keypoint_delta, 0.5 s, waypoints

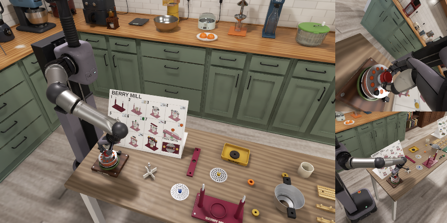R -300 827 692, 0 100 0, -89 0 45, 23, tips 12 20 104, 20 57 106, 5 56 105, -8 36 47. Base. Camera 921, -1 64 77, 100 1 0

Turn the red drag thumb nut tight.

R499500497460500492542501509t505523493i498487496m500491497r500499501
